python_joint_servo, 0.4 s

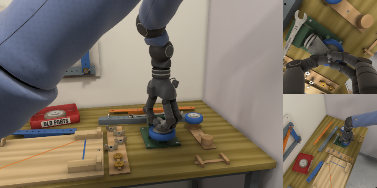R joints 11 134 -34 123 -51 27 -89, 406 -702 68, -1 1 -100, -92 -40 1, 4, tips 0 -16 159, 15 12 160, -15 10 159. Torso joints 465. Base. Camera -316 -415 434, 91 -28 -30, -30 -96 -2
arm.servo_j([0.185, 2.344, -0.598, 2.138, -0.883, 0.468, -1.558])
arm.gripper.move(0.004)
arm.move_thumb(0.000, -0.016, 0.159)
arm.move_index(0.015, 0.012, 0.160)
arm.move_middle(-0.015, 0.010, 0.159)
torso.move(0.465)
base.move(0.000, 0.000, 0.000)

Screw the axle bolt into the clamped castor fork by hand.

arm.servo_j([0.216, 2.286, -0.562, 2.129, -0.972, 0.444, -0.824])
arm.gripper.move(0.000)
arm.move_thumb(0.000, -0.012, 0.157)
arm.move_index(0.015, 0.009, 0.159)
arm.move_middle(-0.015, 0.008, 0.158)
torso.move(0.467)
